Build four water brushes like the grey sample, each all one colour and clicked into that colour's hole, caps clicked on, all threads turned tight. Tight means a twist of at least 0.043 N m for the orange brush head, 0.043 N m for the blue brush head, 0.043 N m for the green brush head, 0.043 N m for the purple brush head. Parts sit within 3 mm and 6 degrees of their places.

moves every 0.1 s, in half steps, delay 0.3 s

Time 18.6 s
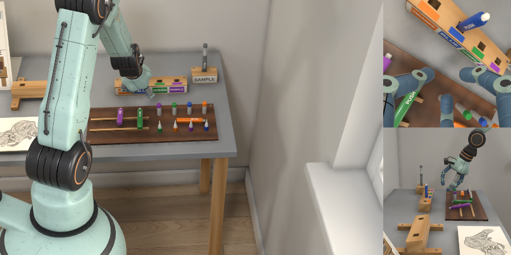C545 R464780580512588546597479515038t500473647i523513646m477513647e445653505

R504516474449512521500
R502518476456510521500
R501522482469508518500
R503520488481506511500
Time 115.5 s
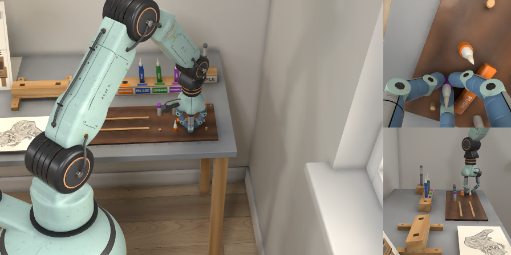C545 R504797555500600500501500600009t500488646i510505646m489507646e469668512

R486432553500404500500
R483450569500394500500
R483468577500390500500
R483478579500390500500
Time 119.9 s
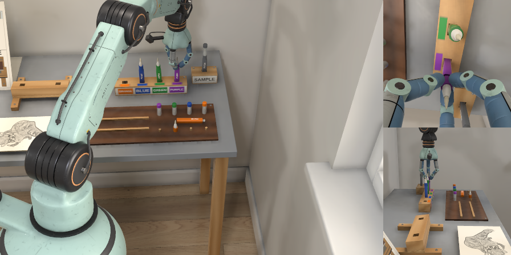C545 R491775607500600500541500591009t500488646i510505646m489506646e461686531

R500504500500618500500
R500504500498620500500
R500504500498620500500
R500504500500620500500
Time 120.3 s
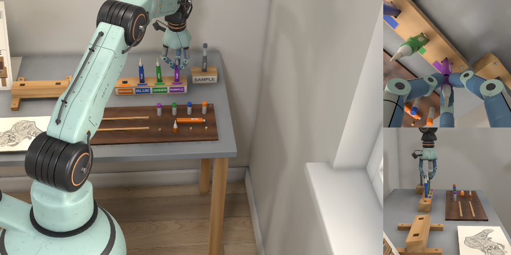C545 R491775607500600500597500526009t500488645i510505646m489506646e461686531

R500504500500618500500
R500504500500620500500t499511495i485494492
R500504500500620500500
R500504502500618500500
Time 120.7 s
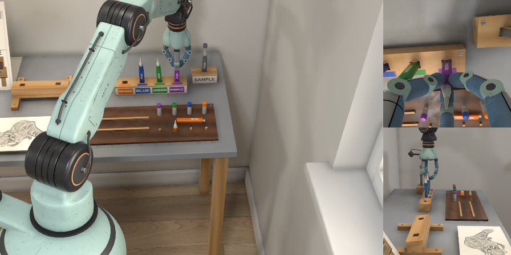C545 R492775607500600500581500441009t500488645i510505646m489506646e461686531

R500504502498612500500
R498504500498570500500
R498504500500526500500
hold
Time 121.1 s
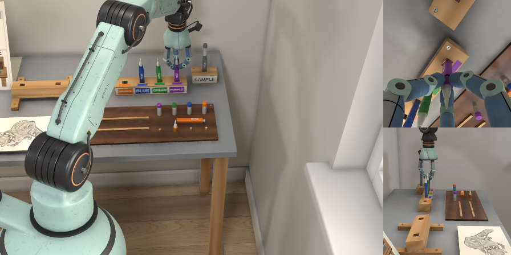C545 R492775608500600501506501400009t500488646i510505646m489506646e461686531

hold
R500502500t499509496i488496494m513493493
Rt500503499i496499498m505497498
R500500500t500499500i501500500m499500500
R500500500500492500500t500497500i503501500m497501500
R500500500500450500500t500496500i503502500m497502500
R500500500500406500500
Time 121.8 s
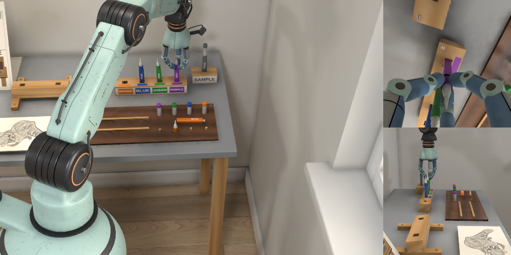C545 R491775608500600500485500401009t500487646i510506646m488507646e460686531

R500500500500386500500
R500500500500384500500t500499500i502501500
R500500500502382500500t500499500i502501500m499500500
R500500500502382500500i502501500
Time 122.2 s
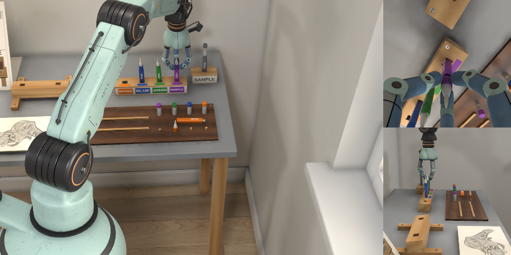C545 R491775608500600500521500402017t500483646i513507646m485508647e460686531

R500500500500382500500t500499500
R500500500500382500500
R500500500500382500500
R500500500500382500500
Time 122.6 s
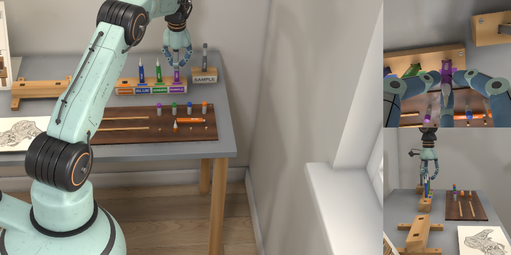C545 R491775608500600500589500455020t500482646i515508646m485509647e460686531

R500500500500384500500
R500500500500382500500
R500500500500382500500
R500500500500382502500
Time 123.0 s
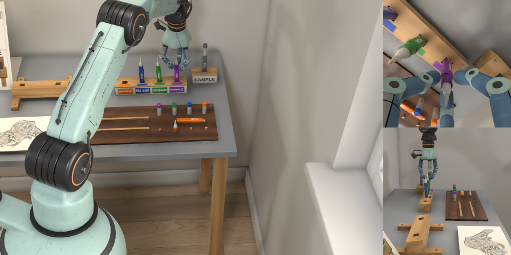C545 R491775607500600500591500541021t500482646i516509646m484509647e460686531

R500500500500382502500
R500500502502382500500
R500500502502382500500
R500500500500382500500
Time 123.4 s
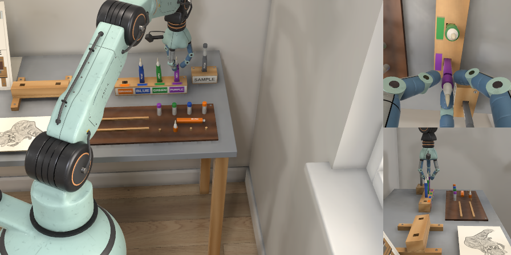C545 R491775607500600500525500597021t500482646i516509646m484509647e460686531

R500500500500382498500
R500500500502382500500
R500500500500382500500
R500500500500382500500
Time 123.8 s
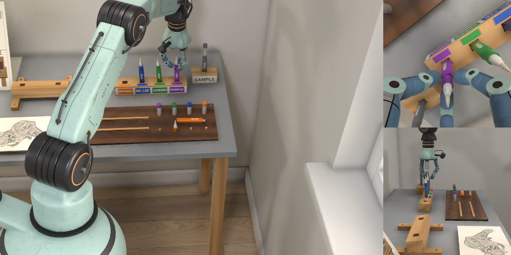C545 R491775608500600500440500580021t500482646i516509646m484509647e461686531

R500500500502382500500
R500500500502382500500
R500500500500382500500
R500500500500390500500
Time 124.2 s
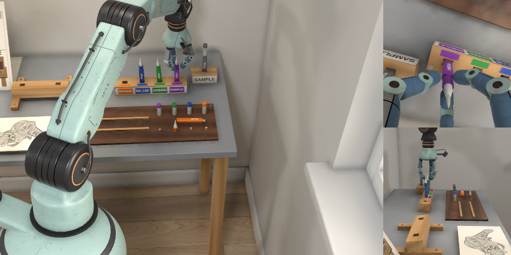C545 R491775608500600500400500504021t500482646i516509646m484509647e461686531

R500500500502432500500
R500500498502476500500
hold
R500500500
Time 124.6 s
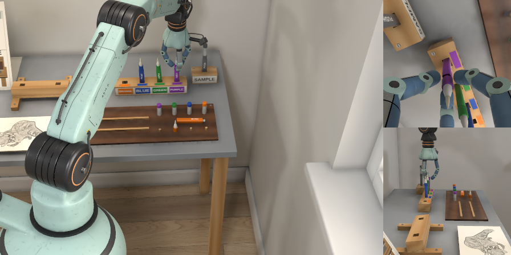C545 R491775608500600500432500426021t500482646i516509646m484509647e461687531

Rt500504500i496498500m505498500
hold
Rt500504500m505498500
Rt500504500i496498500m501499499
